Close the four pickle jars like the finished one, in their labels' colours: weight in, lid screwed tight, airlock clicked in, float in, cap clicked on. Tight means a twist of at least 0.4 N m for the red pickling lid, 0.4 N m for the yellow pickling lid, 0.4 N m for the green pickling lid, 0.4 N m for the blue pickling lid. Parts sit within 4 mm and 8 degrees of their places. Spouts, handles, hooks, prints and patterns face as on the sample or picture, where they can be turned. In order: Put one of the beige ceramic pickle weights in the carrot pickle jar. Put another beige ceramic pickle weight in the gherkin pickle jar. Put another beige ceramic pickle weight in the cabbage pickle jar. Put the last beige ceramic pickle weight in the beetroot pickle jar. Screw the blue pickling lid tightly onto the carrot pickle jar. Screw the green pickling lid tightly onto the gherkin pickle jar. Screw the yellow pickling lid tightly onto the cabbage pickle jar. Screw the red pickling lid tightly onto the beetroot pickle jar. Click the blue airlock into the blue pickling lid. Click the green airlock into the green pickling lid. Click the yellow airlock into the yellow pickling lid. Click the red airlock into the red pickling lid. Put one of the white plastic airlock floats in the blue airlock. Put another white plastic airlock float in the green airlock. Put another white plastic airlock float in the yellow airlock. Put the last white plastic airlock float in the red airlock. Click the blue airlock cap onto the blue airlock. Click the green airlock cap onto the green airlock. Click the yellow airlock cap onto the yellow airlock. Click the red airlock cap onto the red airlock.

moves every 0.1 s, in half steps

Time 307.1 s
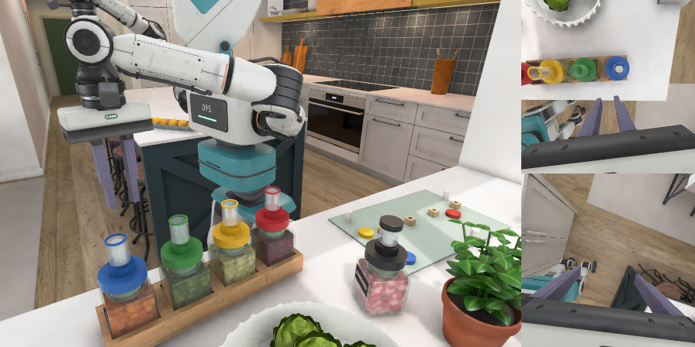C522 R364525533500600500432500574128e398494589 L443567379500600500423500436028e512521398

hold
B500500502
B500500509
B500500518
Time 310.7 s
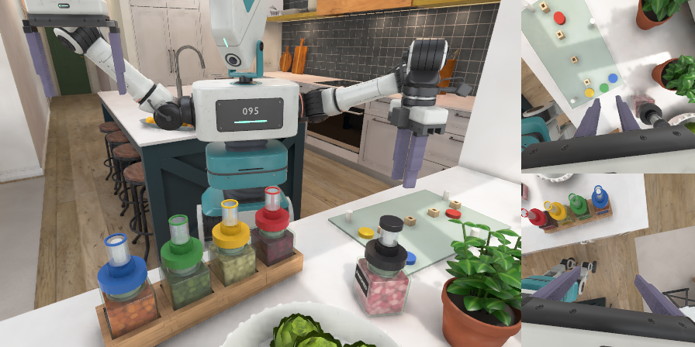C522 R415525420500600500402500480128e385494479 L584575416500600500514500401036e614525483

L473568579
L471568580
L471568580502498501500e529528548
L473568579e525524547
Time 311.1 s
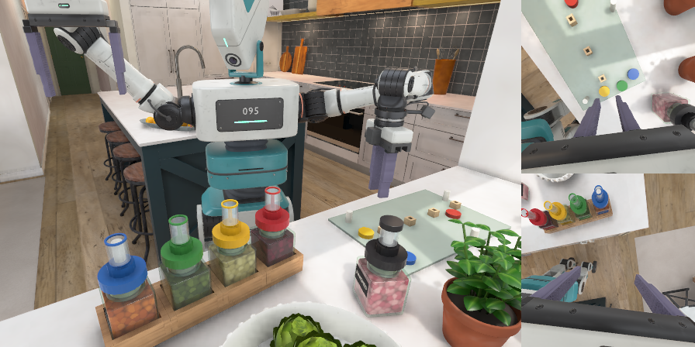C522 R415525420500600500402500480128e385494479 L579591433500600499515499401036e622532494

L473568577
L474564575
L481550561
L486534541
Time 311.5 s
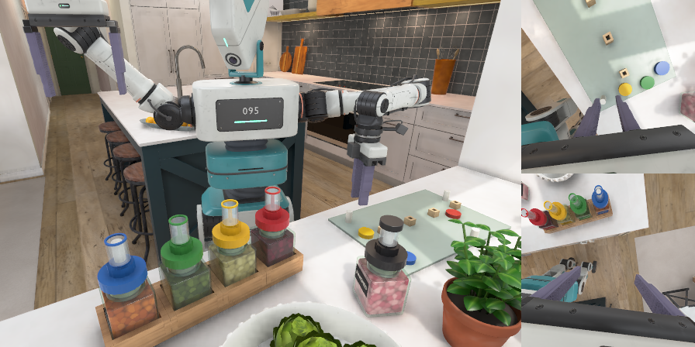C522 R415525420500600500402500480128e385494479 L574604449500600500515500401036e626538503

L492520523
hold
hold
hold
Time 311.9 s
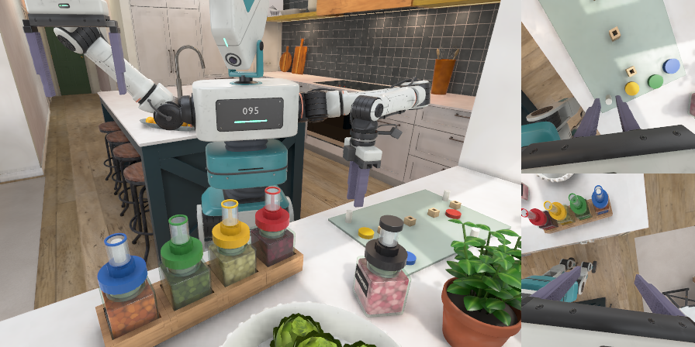C522 R415525420500600500402500480128e385494479 L573607452500600500515500401036e627539504

L491516498
L482532496
L487536497
L493530498
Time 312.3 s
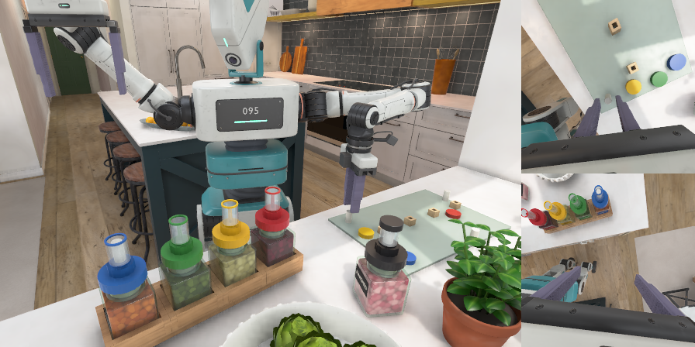C522 R415525420500600500402500480128e385494479 L570611451500600500515500401036e626540501

L498520499
L498512501
L500506500
hold
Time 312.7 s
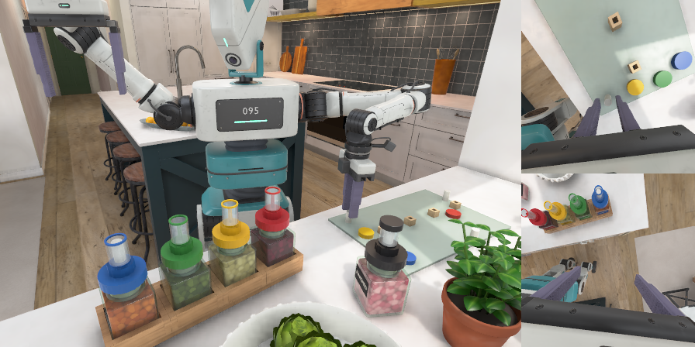C522 R415525420500600500402500480128e385494479 L570615451500600500515500401036e626541501

hold
L500500500500500500476
hold
hold
hold
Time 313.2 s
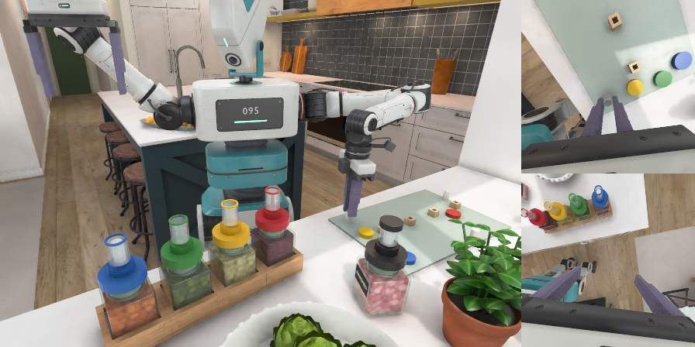C522 R415525420500600500402500480128e385494479 L570615451500600500515500401021e626541501

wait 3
L500500500500500500494
hold
hold
L500474500
L501446498e497476505
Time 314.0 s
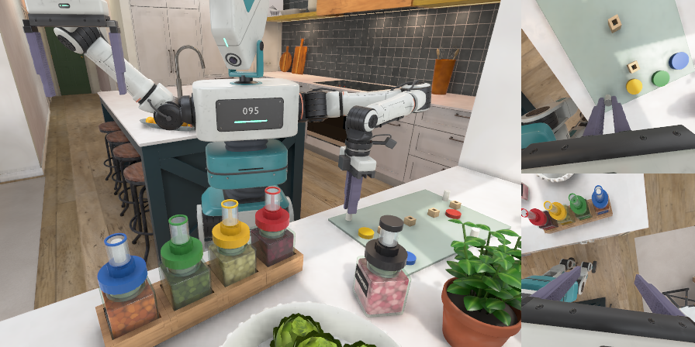C522 R415525420500600500402500480128e385494479 L570613451500600500515500401017e626540501

L502426483500498500500
L504420468500494500500
L505426447500488500500
L507434432500482500500
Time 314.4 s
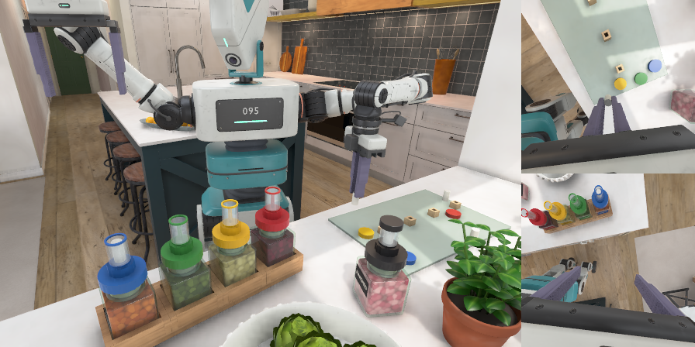C522 R415525420500600500402500480128e385494479 L570597444499600500520500402017e624533498

L507436424500476500500
L509438423499474498500e467460453
L509438423499472498500
L507438426498470499500
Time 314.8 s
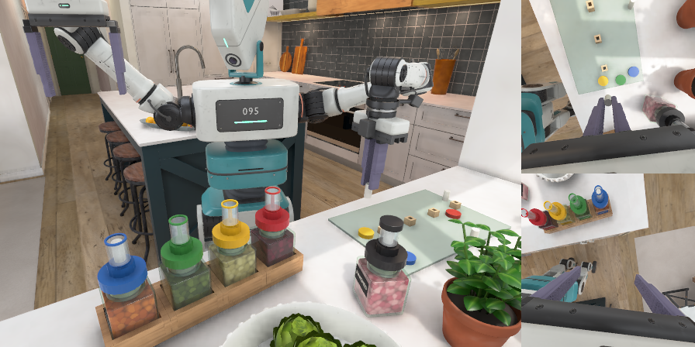C522 R415525420500600500402500480128e385494479 L572581425500600501542501409017e616525487

L507438426498470501500
L509438425498472501500
L509440425499472498500
L508442428499474498500
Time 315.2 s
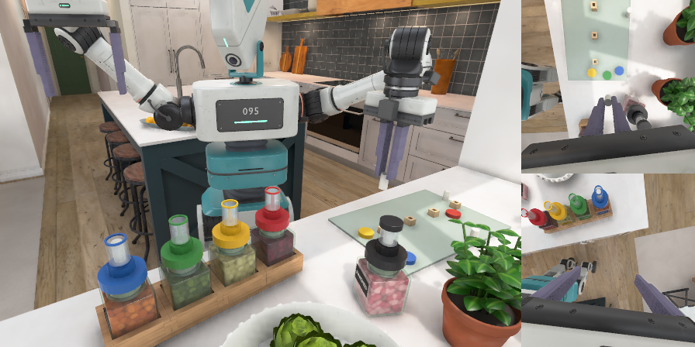C522 R415525420500600500402500480128e385494479 L574569411499600501558501419017e606519476

L507450438498478499500
L506462453498484499500
L505480474498490499500
hold
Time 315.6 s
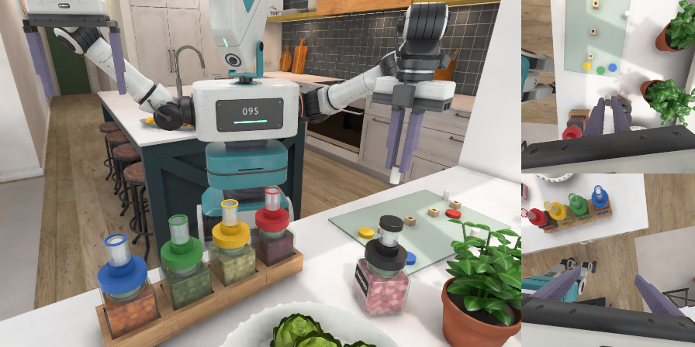C522 R415525420500600500402500480128e385494479 L574560401500600500569500427017e597516469

L502500499
hold
B500500499
B500500493
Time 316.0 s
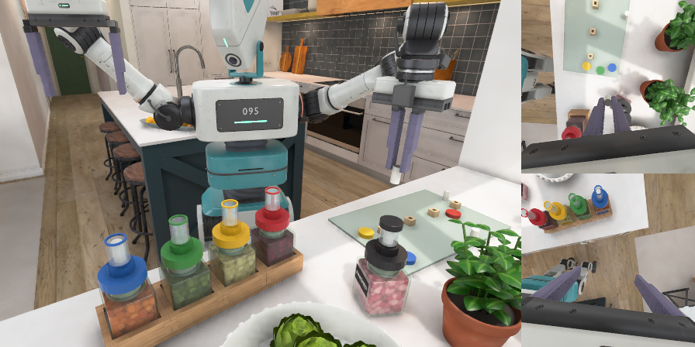C522 R414525420500600500402500481128e385494479 L574560400500600500568500427017e597516469

B500500482
B500500470
R496500501e504492509 L496500499 B500500458
B500500448
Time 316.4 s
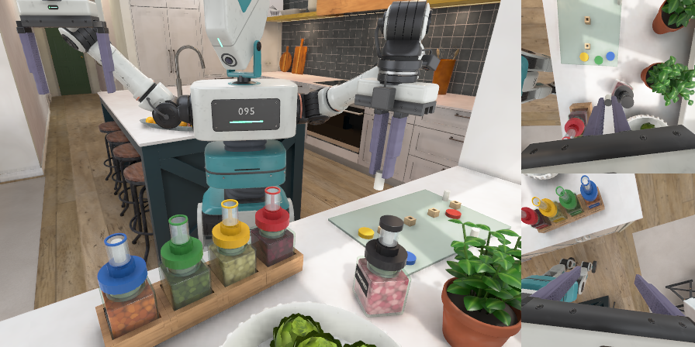C522 R406525427500600500401500489128e382493489 L564560394500600500562500422017e592516460

R499500502 L498500499 B500500439
L498500499500502500500 B500500433
B500500428
R498500501 B500500426
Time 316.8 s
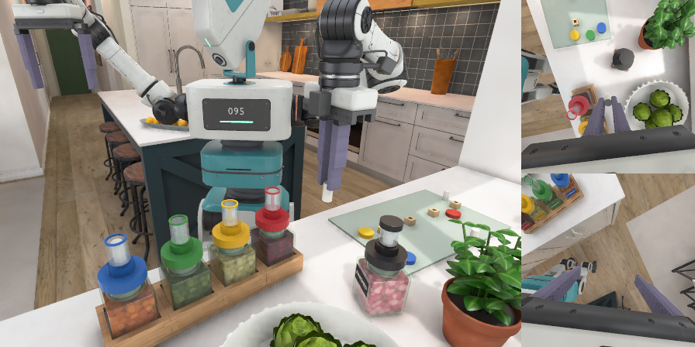C522 R386526449500600500401500512128e378493512 L531560380500600500541500409017e577516440

B500500425
B500500427
B500500432
B500500438
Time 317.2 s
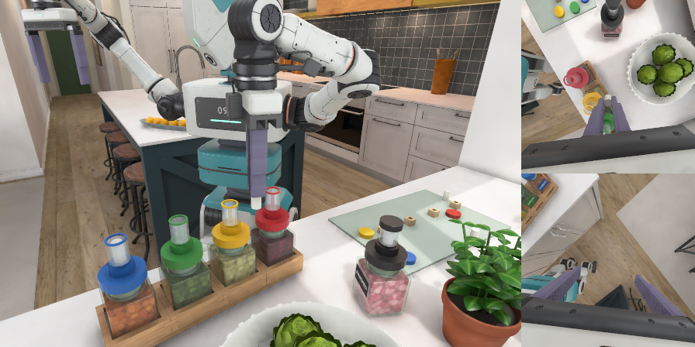C522 R374526471500600500405500531128e378493537 L503560375500600500523500403017e556516423

B500500446
L502500499 B500500456
B500500467
R501500498 B500500478
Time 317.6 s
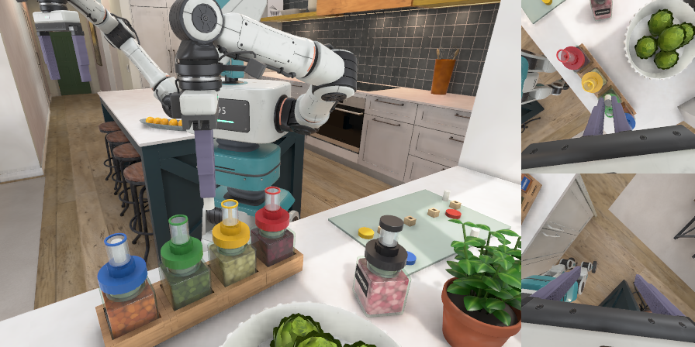C522 R367526489500600500411500545128e382493553 L481560375500600500508500400017e542516415

L502500499
R501498498e492506494 L504500499
hold
L500500500500498500500
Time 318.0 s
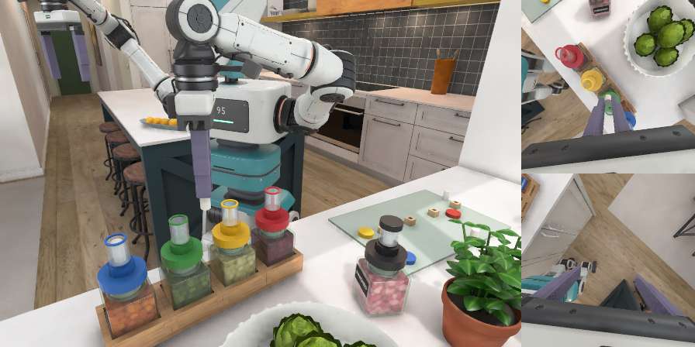C522 R367525489500600500411500546128e381494554 L481560374500600500508500400017e540516414

R500502500
hold
hold
hold
L470502497
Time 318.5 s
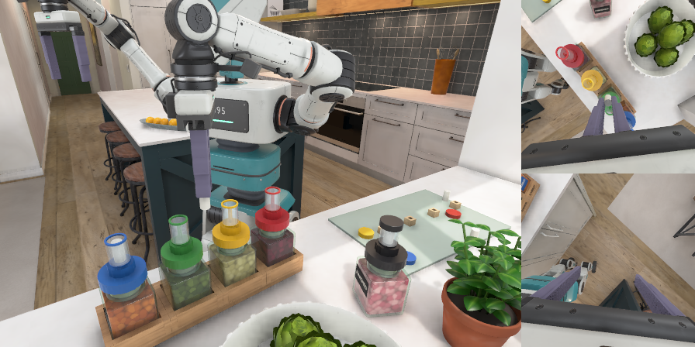C522 R367525489500600500411500546128e381494554 L480560375500600500508500400017e540516414

L441504495
L439516495
L455526495
L479530497
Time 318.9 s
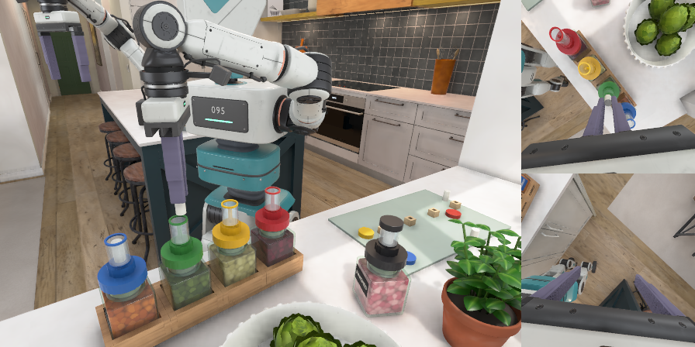C522 R367526489500600500411500546128e381494554 L469563374500600500508500400017e529517414

L493528498
L500526500
L500526500
L502524499
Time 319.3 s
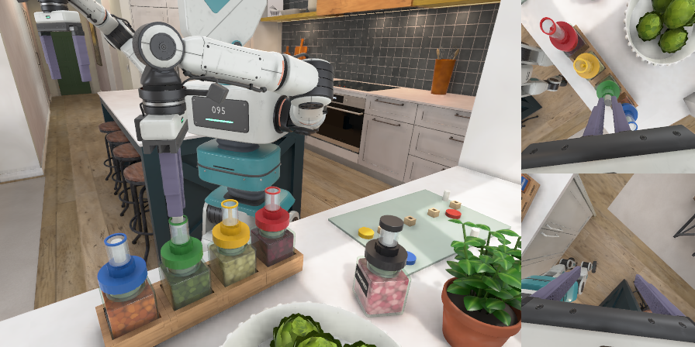C522 R367525489500600500411500546128e381494554 L468569374500600500508500400017e530520413

L502524499
L500514500
hold
L500500500
L500500500
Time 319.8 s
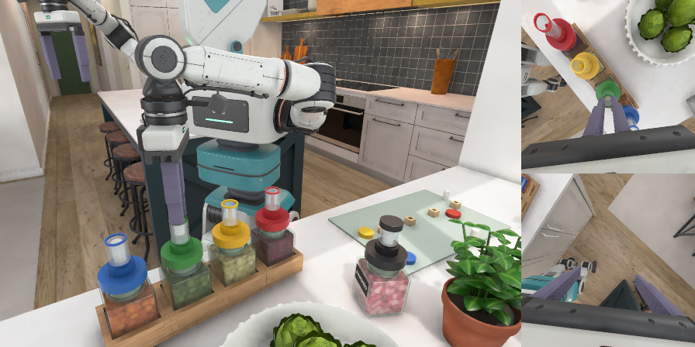C522 R367525489500600500411500546128e381494554 L468573374500600500508500400017e531521412

L500500500500500500511
hold
hold
hold
hold
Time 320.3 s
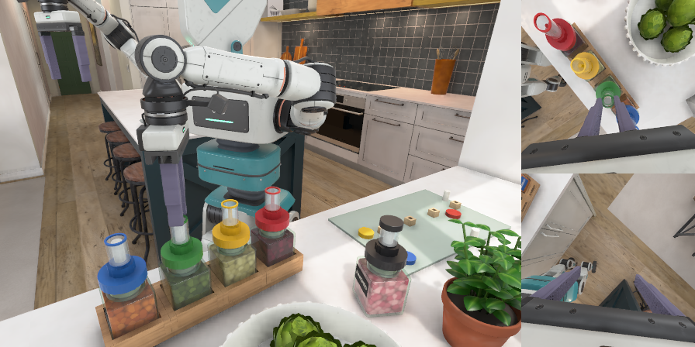C522 R367525489500600500411500546128e381494554 L468573374500600500508500400028e531521412

hold
L500496500
L500480500
L500464500
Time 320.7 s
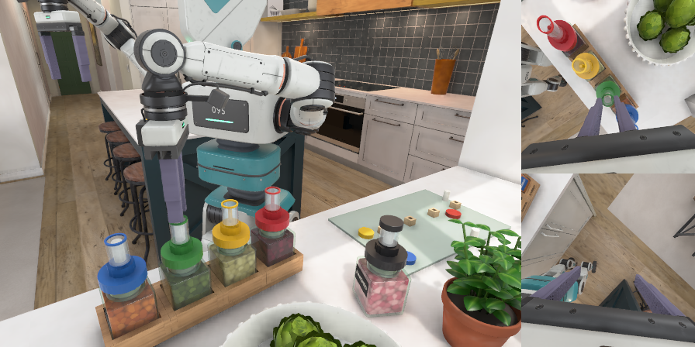C522 R367525489500600500411500546128e381494554 L468570374500600500508500400028e531520412

L500474500
L500492500
L500500500
hold
B500500501
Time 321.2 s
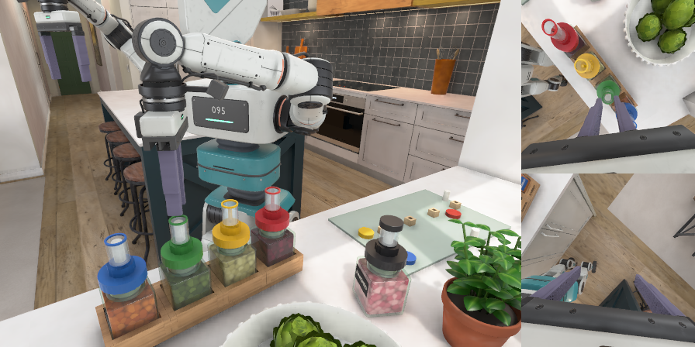C522 R367525489500600500411500546128e381494554 L468567374500600500508500400028e530519413

B500500506
B500500516
B500500528
R501500498e509492502 L504500499 B500500539
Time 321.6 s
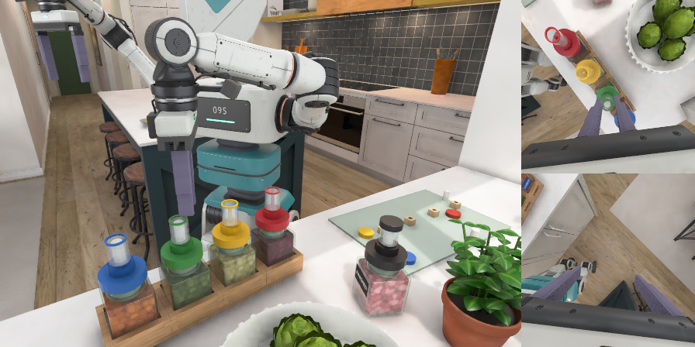C522 R368526485500600500410500543128e380494549 L473567373500600500512500401028e535519415

L504500499 B500500549
B500500558
B500500565
R501500498 L502500499 B500500570
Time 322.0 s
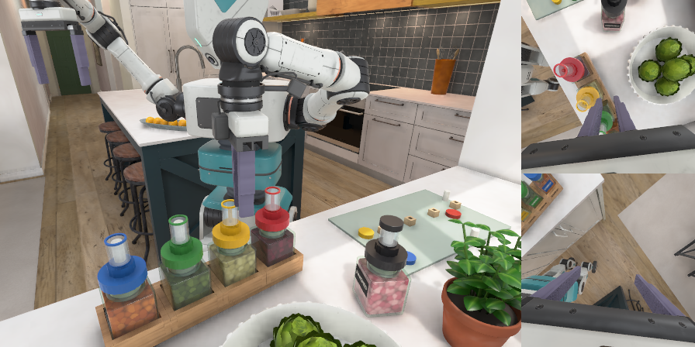C522 R378526463500600500403500525128e378493529 L501567372500600500530500405028e553519424

B500500574
B500500576
B500500576
B500500574
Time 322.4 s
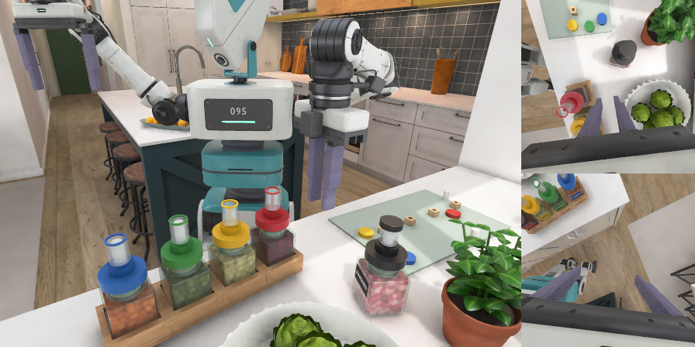C522 R392526441500600500400500505128e379493503 L532567378500600500549500413028e574519441

B500500571
B500500565
B500500558
R498500501 B500500550
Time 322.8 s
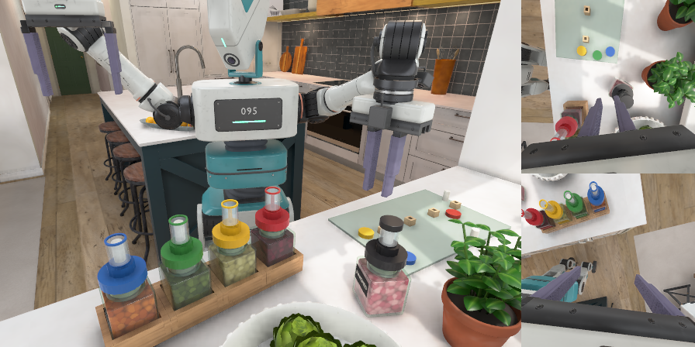C522 R414526420500600500402500482128e386493481 L564567391500600500568500426028e589519460

L498500501 B500500541
R498500501 L498500499 B500500530
B500500518
R496500501 B500500507
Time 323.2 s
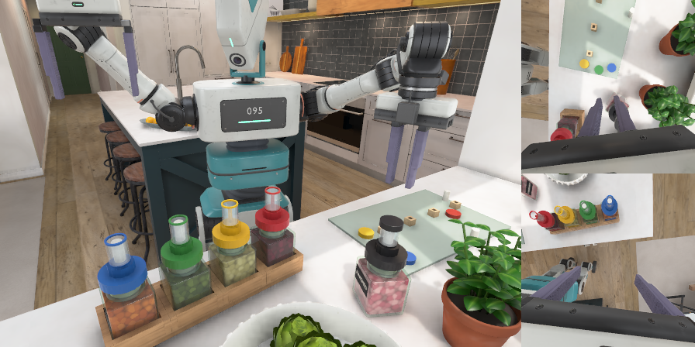C522 R424525413500600500404500472128e390493471 L576567399500600500574500433028e594519470

Re492510494 L498500499
hold
hold
hold
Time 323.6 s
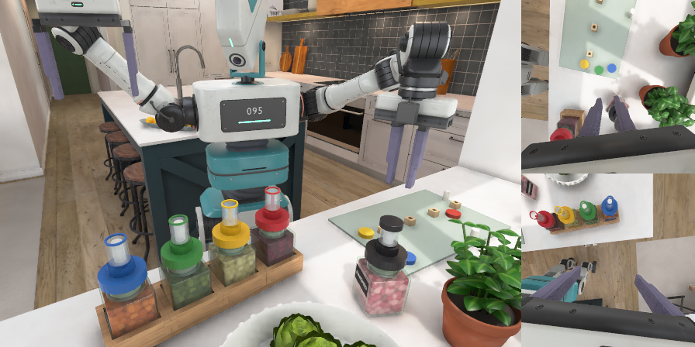C522 R423526413500600500404500472128e389494470 L576567399500600500575500433028e594519470

hold
hold
hold
L519500508500478500508
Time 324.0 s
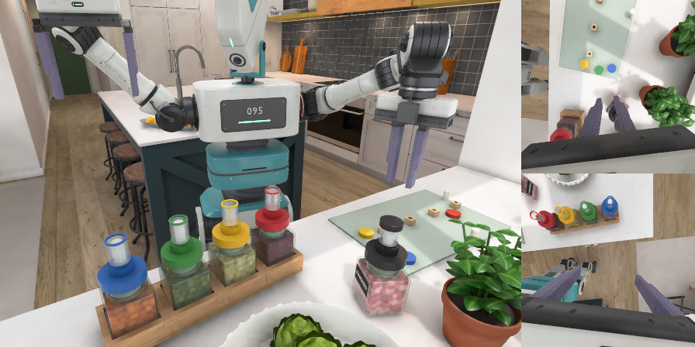C522 R424526413500600500404500472128e389494470 L577567399500600500576500435028e594519470

L542500518500456500500
L560500525500442500500
L570500529500432500500
L574500530500424500500
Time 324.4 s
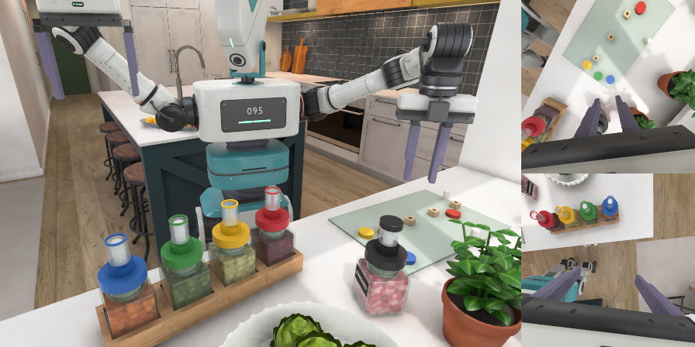C522 R424525413500600500404500472128e389494470 L588567404500600499595500470036e601519476

L574500530500420500500
L575500532502414499500
L575500532502408499500
L574500530500404500500
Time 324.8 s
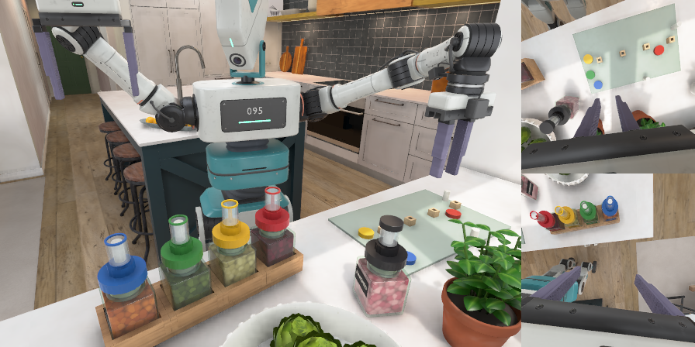C522 R424526413500600500404500472128e389494470 L607567411500600500590500543036e608520483

L577500532500402500500e520496530
L577500532500400500500e515494527
L574502530500400500500
L572514529502402499500
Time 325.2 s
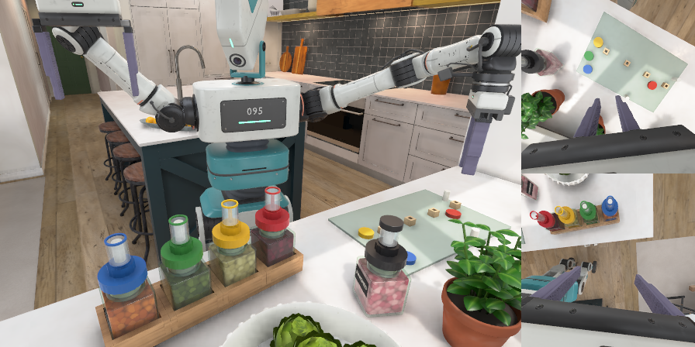C522 R424525413500600500404500472128e389494470 L624568418500600500535500594036e612520489

L567530528502402499500
L557548520502404499500
L546562517502408499500
L534572510499414498500
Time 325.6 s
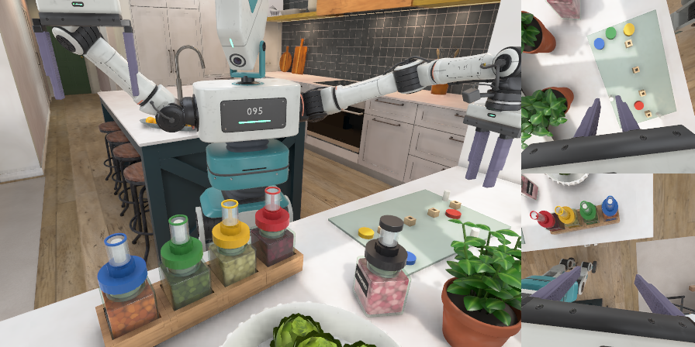C522 R424525413500600500404500472128e389494470 L636579422500600500464499593036e616524493

L527576507499418498500
L524576506500424500500
L524576506500434500500e510520506
L522570507500446500500
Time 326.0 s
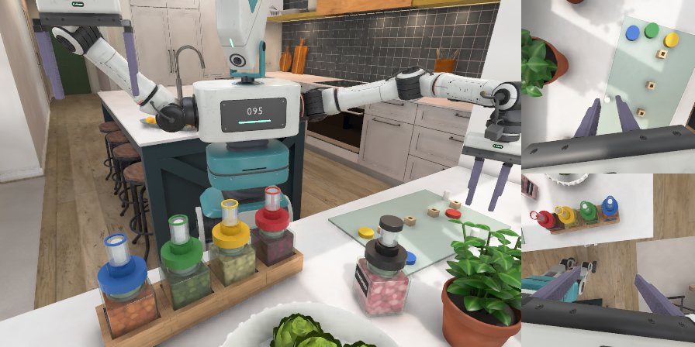C522 R424525413500600500404500472128e389494470 L641597424500600500421500561036e619530495

L520562505500458500500
L518550504500476500500
L513536503
L504518501
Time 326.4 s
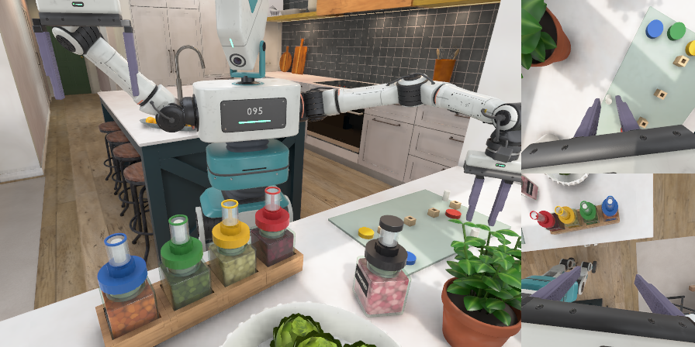C522 R424525413500600500404500472128e389494470 L645607425500600501413499548036e621534495

hold
hold
hold
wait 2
L504516509
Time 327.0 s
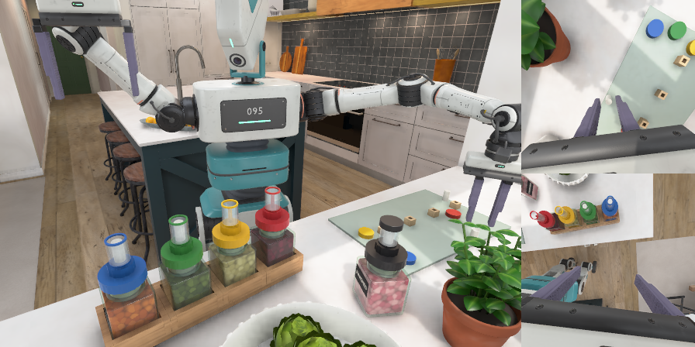C522 R424525413500600500404500472128e389494470 L644607424500600500413500549036e621534495

L508532516
L508538514
L504532507
L501520504
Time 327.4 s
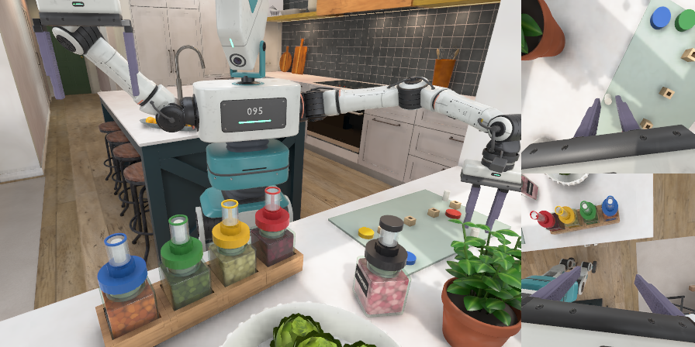C522 R424525413500600500404500472128e389494470 L646614427500600501413499549036e622537497

L501512502
hold
L500502500
L500500500499500498476
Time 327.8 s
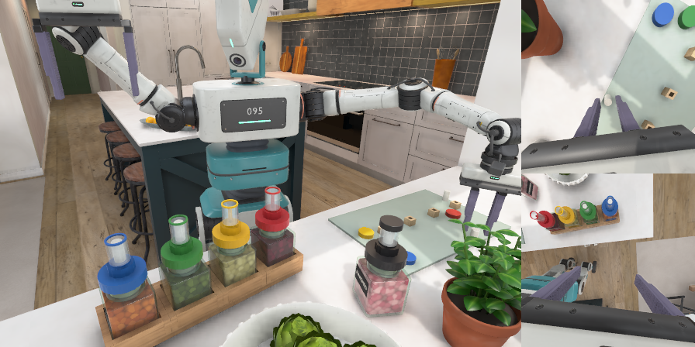C522 R424525413500600500404500472128e389494470 L646615427500600500413500549036e622538498

hold
hold
hold
hold
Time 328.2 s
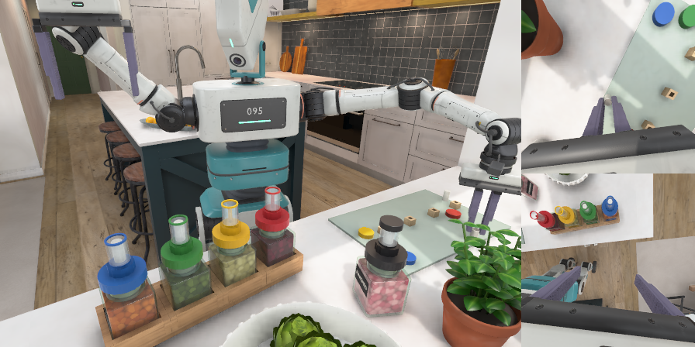C522 R424525413500600500404500472128e389494470 L646615427501600500413500549017e623537498

hold
L500500500500500500493
L500500500500500500504
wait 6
L500470500
L498438499
L489414499
